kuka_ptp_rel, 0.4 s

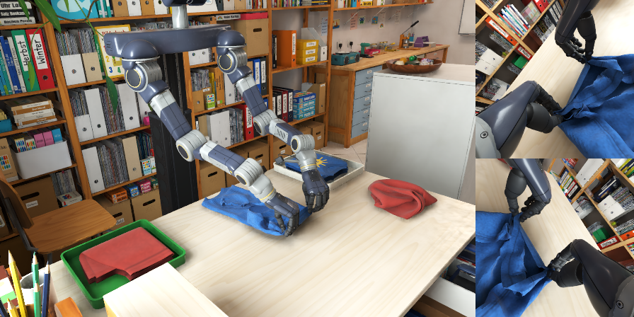R joints -21 39 29 50 9 -56 -47, 643 -62 47, 0 1 -100, 80 60 1, 0, tips 17 38 125, 22 50 126, 6 48 125, -13 48 121, -28 49 109. L joints 15 34 -40 60 27 -49 -10, 625 91 46, 1 -1 -100, -89 46 -1, 0, tips 15 -33 124, 22 -47 125, 4 -46 125, -13 -47 122, -28 -49 109. Torso joints 632. Base. Camera 1299 -831 717, -70 61 -38, 67 74 -5

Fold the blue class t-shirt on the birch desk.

R: PTP_REL {A1 2.21, A2 3.81, A3 -0.47, A4 -9.06, A5 -1.04, A6 3.42, A7 -0.60}
L: PTP_REL {A1 -1.98, A2 2.58, A3 0.52, A4 -6.23, A5 2.36, A6 3.34, A7 -1.66}
L: SET_thumb({thumb_x -1.0, thumb_y 2.0, thumb_z 0.1})
